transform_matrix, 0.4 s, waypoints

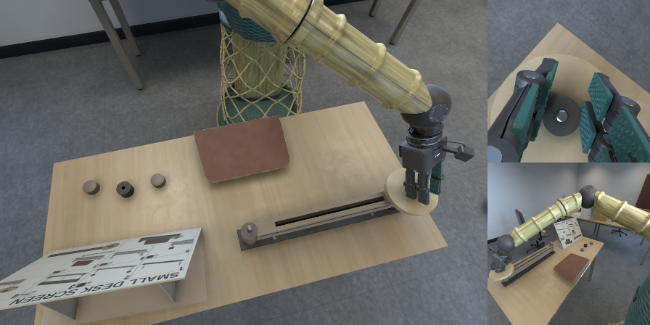R 838 302 898, 50 29 -82, 53 -85 1, 33. Base. Camera 1043 -153 1507, -46 2 -89, 7 100 -1
matrix: 0.691 0.526 0.495 0.838 0.437 -0.850 0.294 0.302 0.576 0.013 -0.817 0.898; gripper: 0.033
base: 0.000 0.000 0.000

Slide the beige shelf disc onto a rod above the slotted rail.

matrix: 0.691 0.526 0.496 0.838 0.436 -0.851 0.294 0.302 0.576 0.013 -0.817 0.892; gripper: 0.024
